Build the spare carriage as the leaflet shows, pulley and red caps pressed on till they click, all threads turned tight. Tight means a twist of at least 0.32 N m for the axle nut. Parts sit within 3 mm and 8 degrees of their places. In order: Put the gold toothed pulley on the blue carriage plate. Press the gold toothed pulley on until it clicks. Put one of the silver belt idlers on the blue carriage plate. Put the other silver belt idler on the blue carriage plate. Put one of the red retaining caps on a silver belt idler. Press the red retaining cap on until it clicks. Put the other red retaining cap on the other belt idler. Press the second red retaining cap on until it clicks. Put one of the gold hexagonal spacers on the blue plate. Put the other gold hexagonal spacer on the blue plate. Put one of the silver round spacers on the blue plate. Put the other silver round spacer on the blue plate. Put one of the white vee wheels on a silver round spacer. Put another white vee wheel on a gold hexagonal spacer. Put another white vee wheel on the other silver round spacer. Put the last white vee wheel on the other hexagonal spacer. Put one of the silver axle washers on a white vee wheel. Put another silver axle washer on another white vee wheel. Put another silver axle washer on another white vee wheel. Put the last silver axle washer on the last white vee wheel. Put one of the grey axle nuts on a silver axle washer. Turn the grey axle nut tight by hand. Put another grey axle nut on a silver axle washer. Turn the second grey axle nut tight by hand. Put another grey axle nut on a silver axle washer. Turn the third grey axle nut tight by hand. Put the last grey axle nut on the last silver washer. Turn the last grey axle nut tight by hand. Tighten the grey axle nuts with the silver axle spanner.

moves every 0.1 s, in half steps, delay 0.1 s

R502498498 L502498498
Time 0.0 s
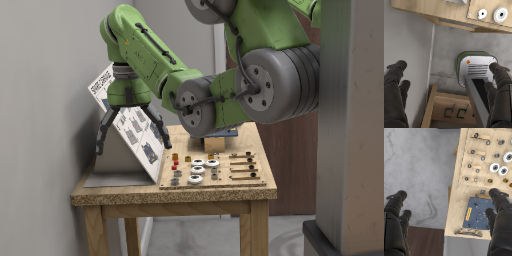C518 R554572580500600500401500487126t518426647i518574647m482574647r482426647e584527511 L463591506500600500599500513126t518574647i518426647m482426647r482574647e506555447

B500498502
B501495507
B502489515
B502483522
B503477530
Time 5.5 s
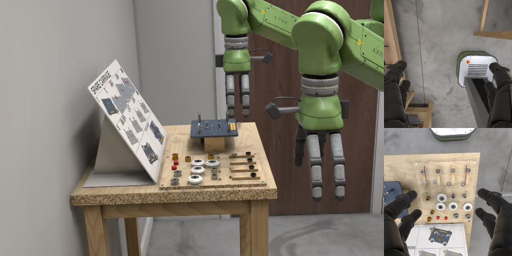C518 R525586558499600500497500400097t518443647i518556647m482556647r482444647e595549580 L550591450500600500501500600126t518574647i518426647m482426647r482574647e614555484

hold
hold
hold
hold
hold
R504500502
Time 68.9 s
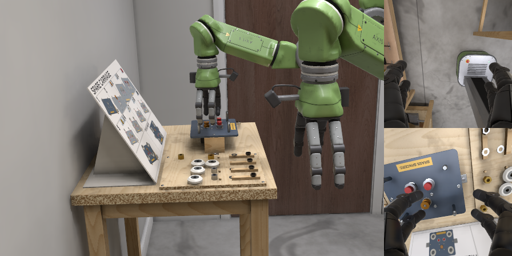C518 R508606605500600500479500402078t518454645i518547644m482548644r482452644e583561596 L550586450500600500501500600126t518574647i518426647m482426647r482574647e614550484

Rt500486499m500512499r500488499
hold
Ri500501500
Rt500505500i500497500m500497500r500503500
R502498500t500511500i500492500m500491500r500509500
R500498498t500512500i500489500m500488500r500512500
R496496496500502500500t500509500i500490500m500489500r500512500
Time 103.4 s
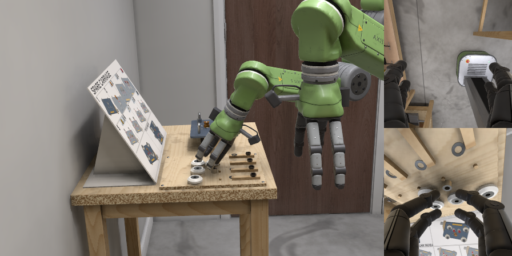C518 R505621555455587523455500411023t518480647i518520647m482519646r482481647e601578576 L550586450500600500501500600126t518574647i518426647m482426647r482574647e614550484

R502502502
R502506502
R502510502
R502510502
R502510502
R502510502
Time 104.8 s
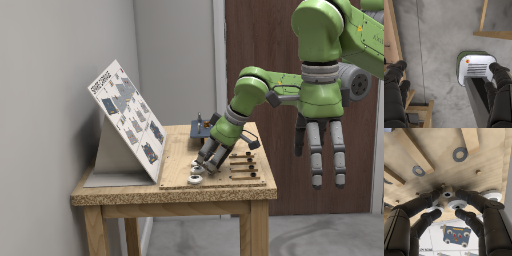C518 R505624555455587523455500411022t518481647i518519647m482519646r482481647e602578576 L550586450500600500501500600126t518574647i518426647m482426647r482574647e614550484

Rt500505500i500495500m500496500r500505500
Rt500505500i500495500m500496501r500505500
Rt500501500i500499500m500496501
Rt500503498i500495498m500498499r500504498
Rt500507496i500489495m500494496r500507496
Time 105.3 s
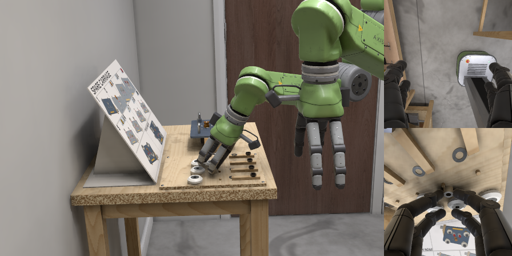C518 R506624555455587522455500411013t518487648i518515647m482512647r482489647e602578576 L550586450500600500501500600126t518574647i518426647m482426647r482574647e614550484

Rt500510496i500486494m500491495r500510495
Rt500508497i500489496m500494497r500506497
R502498502t500505498i500493498m500500501r500500501
R500492504t500503499i500494499m500502501r500498501
R499482512
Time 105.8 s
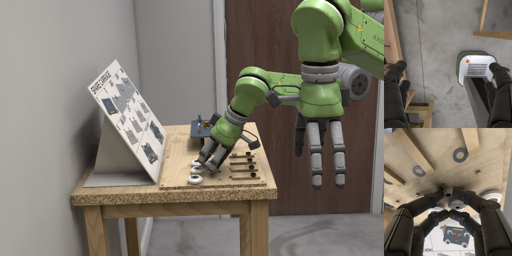C518 R506625555456587523455500411011t518488646i518514646m482508644r482494644e602578576 L550586450500600500501500600126t518574647i518426647m482426647r482574647e614550484

R497470528i500494498
R495462551500498500500
R491456569500496500500
R490454581500494500500
R489454586
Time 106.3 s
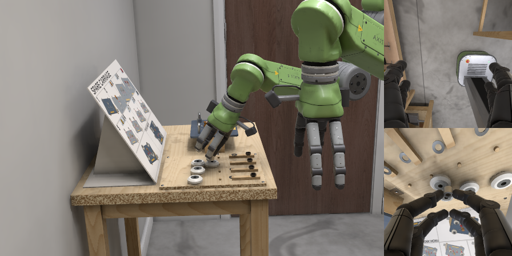C518 R504618563455587522456500410012t518487647i518514647m482509645r482493645e602578579 L550586450500600500501500600126t518574647i518426647m482426647r482574647e614550484

R489460588502496500500t500505498i500494498m500499500r500501500
R487464586502496500500r500500499
R489470586502496502500r500500499
R489474586500496502500r500499500
R490478581500496500500r500500501
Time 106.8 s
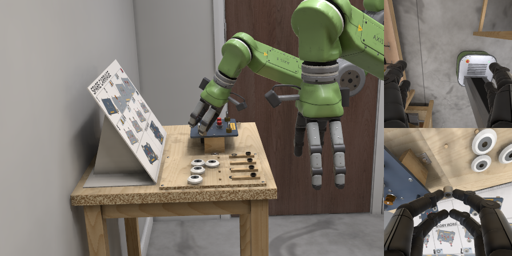C518 R500607588454587520460500408011t518487647i518514647m482509645r482493644e601577586 L550586450500600500501500600126t518574647i518426647m482426647r482574647e614550484

R492482575
R494488559502498500500
R496492537
R498494516
hold
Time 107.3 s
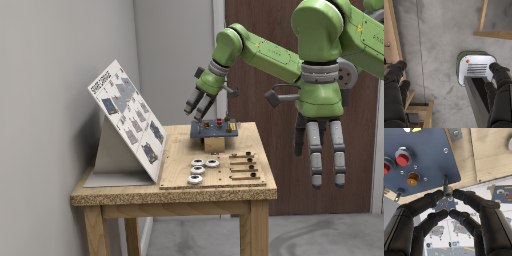C518 R497603604454587519463500407011t518487647i518514647m482509645r482493645e599576590 L550586450500600500501500600126t518574647i518426647m482426647r482574647e614550484

hold
hold
hold
hold
R504500500
hold
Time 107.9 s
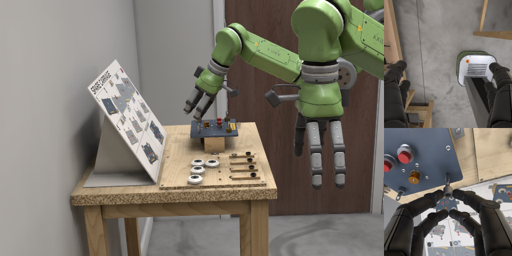C518 R497603605454586519463500407011t518487647i518514647m482509645r482493645e598576591 L550586450500600500501500600126t518574647i518426647m482426647r482574647e614550484

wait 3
R500500502
R500504502498500500500
R500508502
R502510502
R502510500
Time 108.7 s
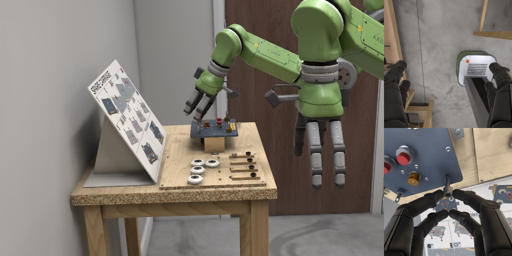C518 R497604605454587518463500407011t518487647i518514647m482509645r482493645e598576591 L550586450500600500501500600126t518574647i518426647m482426647r482574647e614550484

R502510500
R502510500
R502510500
R502510500
R502510500
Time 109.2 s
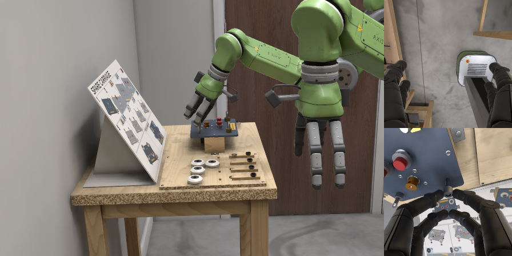C518 R497607605454587518463500407011t518487647i518514647m482509645r482493645e599577591 L550586450500600500501500600126t518574647i518426647m482426647r482574647e614550484

R502512500
R502512500
R502510500
R502510500
R502510500
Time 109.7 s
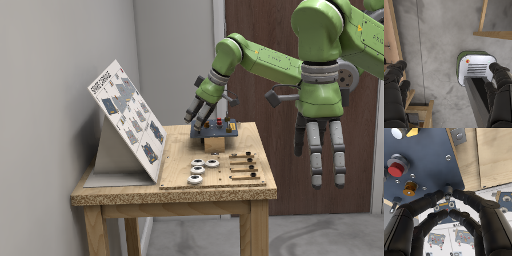C518 R497610605454587518463500407011t518487647i518514647m482509645r482493645e600577591 L550586450500600500501500600126t518574647i518426647m482426647r482574647e614550484

R502510500
R502508500
hold
hold
Rm500501500
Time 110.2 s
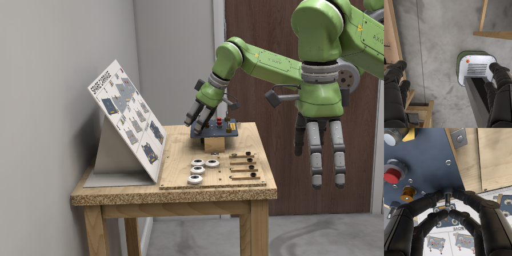C518 R497613605454587518463500407011t518487647i518514647m482509645r482493645e601578591 L550586450500600500501500600126t518574647i518426647m482426647r482574647e614550484

Rt500502499i500497499
R502498500500502500500t500499500i500501500m500501500
Rr500499500
Rt500499500i500502500m500502500r500498500
R502488500t500498500i500502500m500503500r500497500
R502474498t500497500i500504500m500504500r500496500
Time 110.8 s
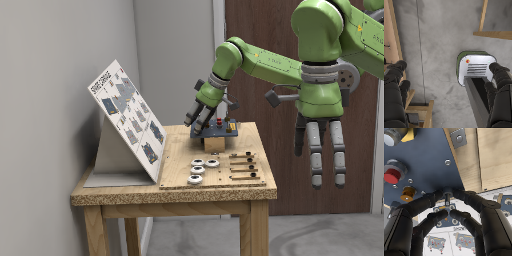C518 R497613605454587519462500408014t518485647i518516647m482510645r482492645e600578591 L550586450500600500501500600126t518574647i518426647m482426647r482574647e614550484

R501458490500498498500t500492500i500509500m500510501r500488501
R502450478498496496500t500492500m500512502r500486502
R500452460497494492500m500510501
R498466442495490486500i500502500r500493501
R494488424494488483500
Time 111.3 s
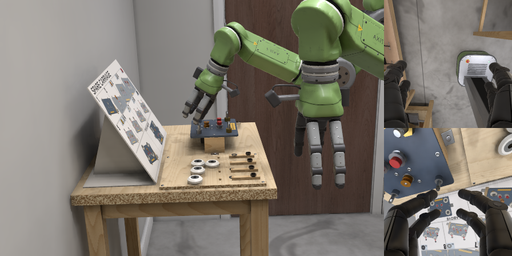C518 R497602598457589516465500406033t518476647i518525647m482523646r482478647e597575590 L550586450500600500501500600126t518574647i518426647m482426647r482574647e614550484

R495508410492486479500
R496522402492484477500
R495528398494484477500
R495532398494484479500
R496534400494484479500
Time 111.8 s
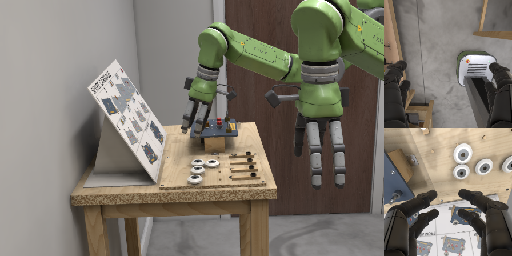C518 R496607573474596507478501402033t518476647i518525647m482524646r482476647e586569583 L550586450500600500501500600126t518574647i518426647m482426647r482574647e614550484

R496538400494482477500
R494538402494484479500
R495536410496486480500
R496534420496486482500
R498530440497490486500
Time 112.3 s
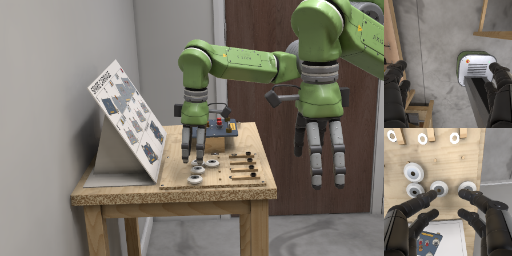C518 R495617547494600501492501400033t518476647i518525647m482524646r482476647e574561572 L550586450500600500501500600126t518574647i518426647m482426647r482574647e614550484

R500526460497494492500
R500518480498496496500
R501510492
R502504498
hold
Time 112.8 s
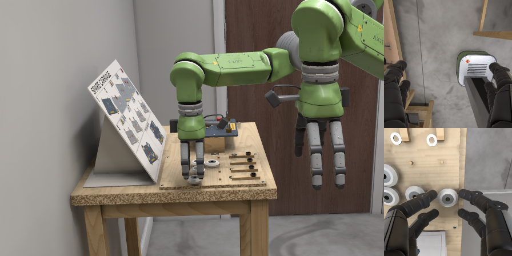C518 R495622539500600500497500400033t518476647i518525647m482524646r482476647e567554567 L550586450500600500501500600126t518574647i518426647m482426647r482574647e614550484

hold
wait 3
R502496504
hold
R502498504
hold
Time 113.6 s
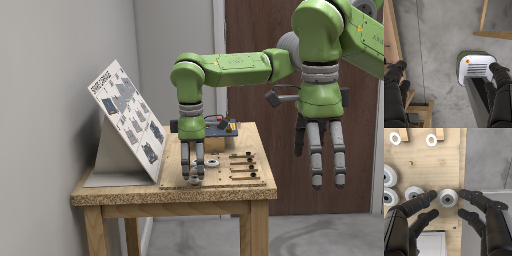C518 R495622539500600500497500400033t518476647i518525647m482524646r482476647e568554567 L550586450500600500501500600126t518574647i518426647m482426647r482574647e614550484

hold
hold
R502502502
R502508502
R504510502
R504510502
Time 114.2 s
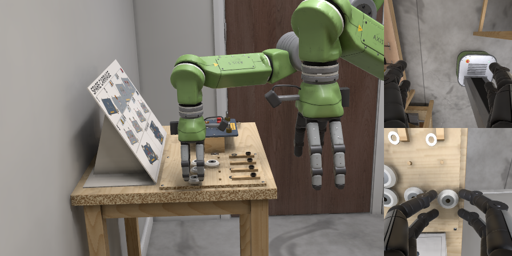C518 R495623539500600500496500400033t518476647i518525647m482524646r482476647e568554567 L550586450500600500501500600126t518574647i518426647m482426647r482574647e614550484

R504510502
R502510502
R502508502
R502506502
hold
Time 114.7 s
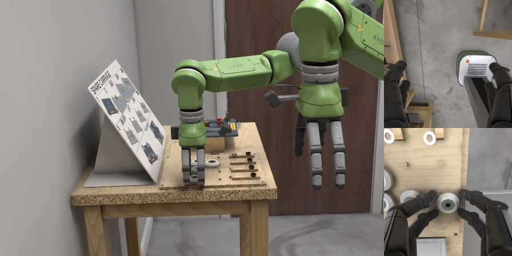C518 R495627539500600500497500400033t518476647i518525647m482524646r482476647e568555567 L550586450500600500501500600126t518574647i518426647m482426647r482574647e614550484

hold
Rt500504500i500496500m500498501r500504500
Rt500510500i500491500m500492501r500509500
Ri500491500m500491500
Rt500502498i500494498m500495498r500504498
Rt500500497i500493496m500493496r500504497
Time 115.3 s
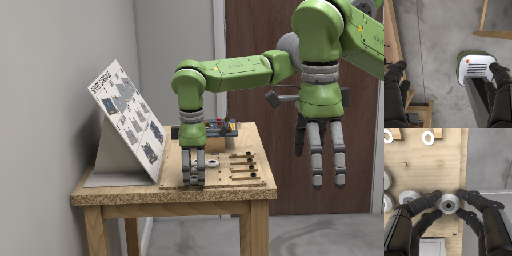C518 R495627539500600500497500400020t518484647i518521648m482521648r482483647e567555567 L550586450500600500501500600126t518574647i518426647m482426647r482574647e614550484

hold
Rt500501499
R503492506t500504500i500494499m500496499r500504499
R503482510t500505499i500494499m500495499r500506498
R503472530t500506499i500493499m500494499r500507498
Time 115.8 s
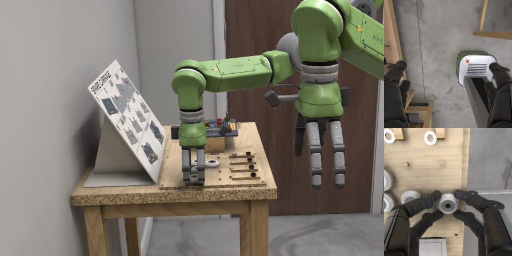C518 R495626540500600500497500400017t518484645i518517645m482515644r482485644e568555567 L550586450500600500501500600126t518574647i518426647m482426647r482574647e614550484

R506466554i500493498m500493498r500507498
R508458582i500492498m500493498r500508498
R510454597t500505498i500491497m500492497
R509450606
R509450606t500506498i500492497
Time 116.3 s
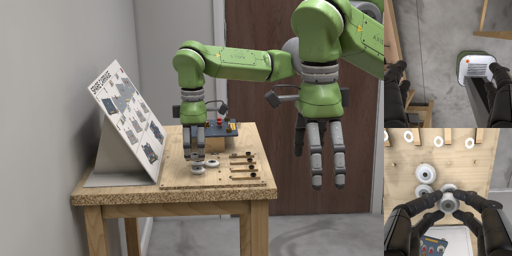C518 R496616558499600499497499400015t518485645i518516646m482514645r482486645e572559575 L550586450500600500501500600126t518574647i518426647m482426647r482574647e614550484

R509452606502498498500
R509454606
R509458606r500508497
R511466605
R511476607
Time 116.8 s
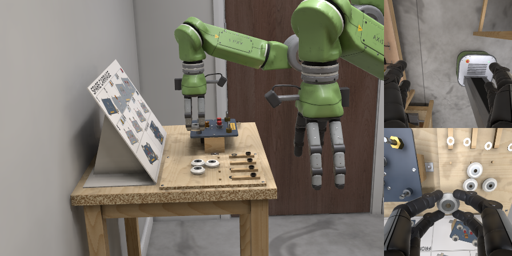C518 R498604585499600500497500400015t519485645i518516645m482514645r482486645e574559587 L550586450500600500501500600126t518574647i518426647m482426647r482574647e614550484

R509486606
R509496606e499482544
R509504604
R511508603
R510512601
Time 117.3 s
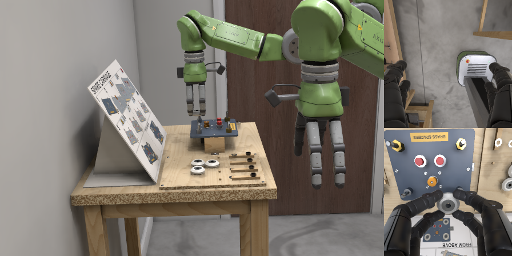C518 R499603613500600500497500400015t519485645i518516645m482514645r482486645e574555598 L550586450500600500501500600126t518574647i518426647m482426647r482574647e614549484

R509508592
R508506578
R507504550
R502500524
hold
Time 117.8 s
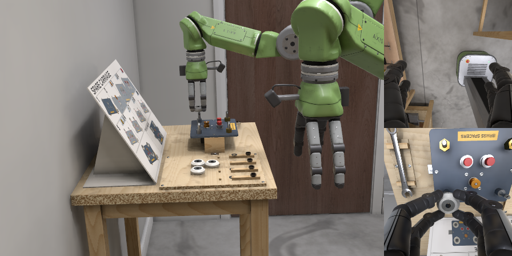C518 R500605632500600500497500400015t519485645i518516645m482514645r482486645e573554608 L550585450500600500501500600126t518574647i518426647m482426647r482574647e614549484

R502498500
hold
hold
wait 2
R502498498
R504498496
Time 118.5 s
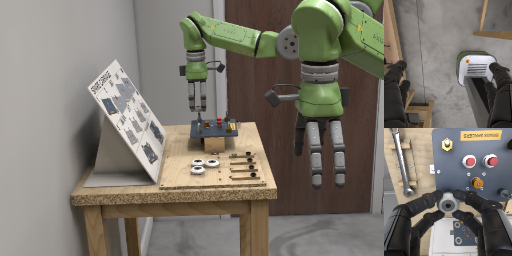C518 R500605633500600500497500400015t519485645i518516645m482514645r482486645e573554608 L550586450500600500501500600126t518574647i518426647m482426647r482574647e614549484

hold
hold
hold
Ri501493498m501493498r501508497
hold
R504500502
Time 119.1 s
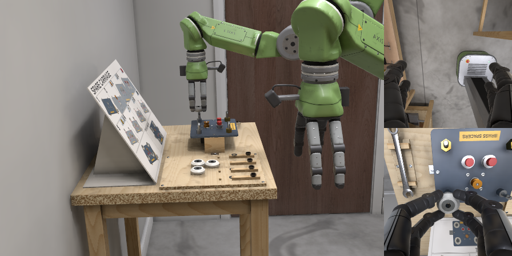C518 R500605632500600500497500400015t519485645i518516645m482514645r482486645e573554608 L550586450500600500501500600126t518574647i518426647m482426647r482574647e614549484

R504504502
R504508502
R502510500
R502508500
R502508498
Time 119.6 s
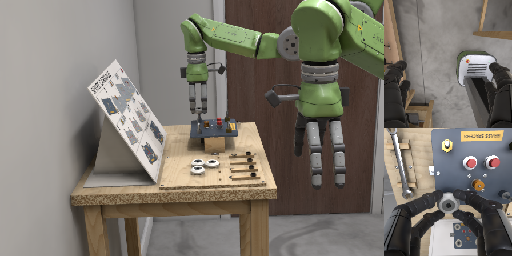C518 R501607633500600500497500400015t519486645i518516646m482515645r482487645e573555608 L550586450500600500501500600126t518574647i518426647m482426647r482574647e614549484

R502510498
R502510500
R502510500
R502510500
R502510500
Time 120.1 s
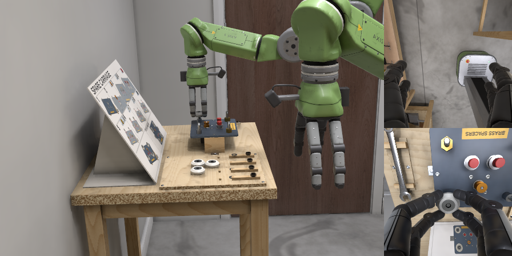C518 R501610633500600500497500400015t519486645i518516646m482515645r482487645e574556608 L550586450500600500501500600126t518574647i518426647m482426647r482574647e614549484

R502508500
hold
hold
hold
R502500500500502500500t500504498i501495498m501495498r501505498
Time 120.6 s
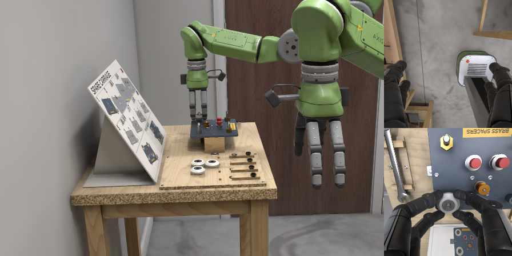C518 R501612633500600500497500400015t519486645i518516646m482515645r482487645e574556608 L550586450500600500501500600126t518574647i518426647m482426647r482574647e614549484

Rt500501500i500498500m500498500r500502500
Rt500499500i500501500m500501500r500499500
Rt500498500i500501500m500501500r500499500
Rt500498500i500502500m500502500r500498500
R502498500t500498500i500503500m500503500r500498500
R502490498t500494500i500506500m500506500r500493500
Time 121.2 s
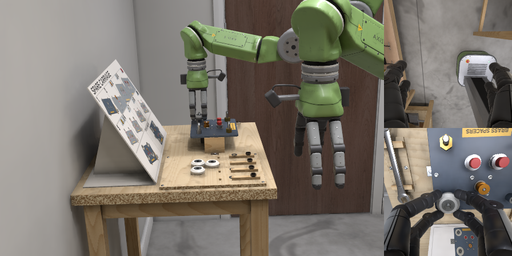C518 R501612633500600500497500400018t519483645i518518646m482516645r482485645e574556608 L550586450500600500501500600126t518574647i518426647m482426647r482574647e614550484

R503480492500498500500t500493501i500507500m500507501r500491501
R501466472500488500500i500505500r500493501
R499462448500478500500
R498464422500466500500
R496474404500456500500
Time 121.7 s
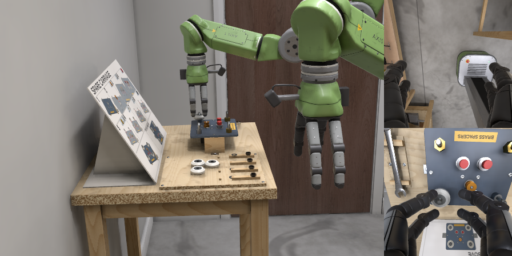C518 R500608629500600500502500400032t519476646i518525646m482523646r482477646e574555606 L550585450500600500501500600126t518574647i518426647m482426647r482574647e614549484

R495484396500452500500
R495494394498452500500
R495502394498454498500
R495504394498452498500
R495512396500452500500
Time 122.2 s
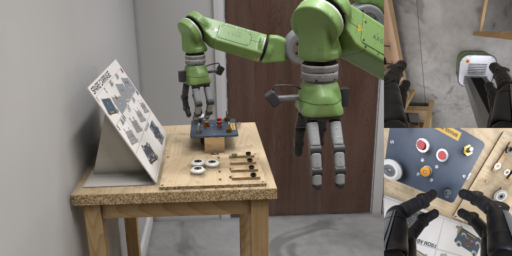C518 R499603603500600500541500409033t519476646i518525646m482524646r482476646e575555594 L550586450500600500501500600126t518574647i518426647m482426647r482574647e614549484

R497524396500452500500
R497536394498452500500
R495540396498454502500
R495544398498454502500
R496546402498456500500
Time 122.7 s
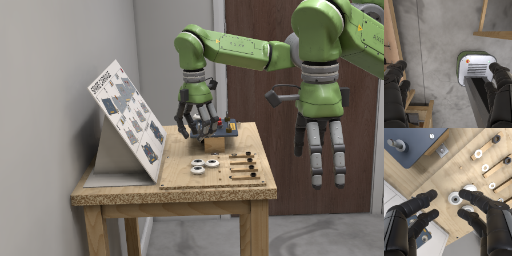C518 R498611572500600500579500438033t519476646i518525646m482524646r482476646e574557582 L550586450500600500501500600126t518574647i518426647m482426647r482574647e614550484

R496544422498464502500
R499536448498476502500m500501500
R501528474498488502500
R501518492
hold
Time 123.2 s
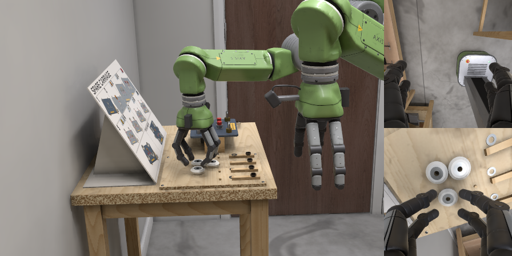C518 R497621554501600500593499463033t519476646i518525646m482524646r482476646e572556574 L550586450500600500501500600126t518574647i518426647m482426647r482574647e614550484

hold
R500498504
hold
hold
hold
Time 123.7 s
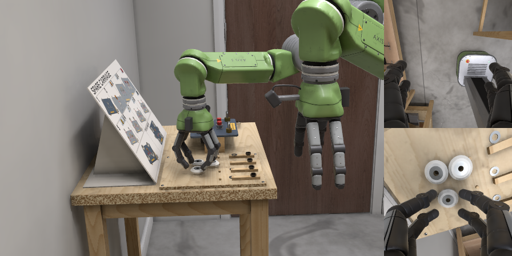C518 R497623554500600500593500462033t519476646i518525646m482525646r482476646e572557575 L550586450500600500501500600126t518574647i518426647m482426647r482574647e614549484

hold
hold
R502498504
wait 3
R502502502
R504506500500498500500
R504508500
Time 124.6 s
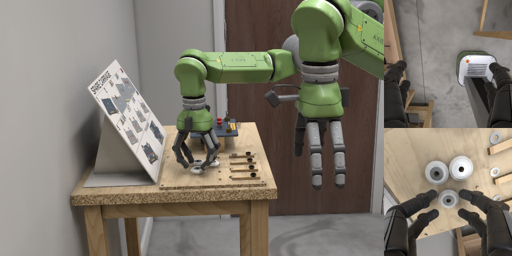C518 R497623554500600500593500462033t519476646i518525646m482525646r482476646e572557575 L550586450500600500501500600126t518574647i518426647m482426647r482574647e614549484

R502510500
R502510502
R504510502
R502510502
R502508502
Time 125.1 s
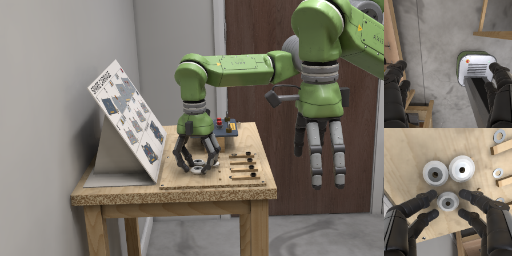C518 R498626554500600500593500463033t519476646i518525646m482525646r482476646e572558575 L550586450500600500501500600126t518574647i518426647m482426647r482574647e614549484

R502504502
hold
hold
Rt500503500i500498500m500497500r500502500
Rt500508500i500492500m500492500r500508500
R502500502t500511500i500489500m500489500r500511500
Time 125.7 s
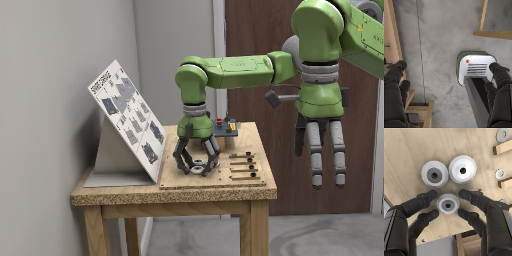C518 R498627554500600500593500463031t519477646i518524646m482523646r482477646e572558575 L550586450500600500501500600126t518574647i518426647m482426647r482574647e614549484

Rt500504500i500490500m500490500
Rt500504500i500496500m500496500r500504500
Rm500498499
R502502502502500500500t500506498i500494498m500494497r500507497
Rt500509496i500489495m500488495r500512495
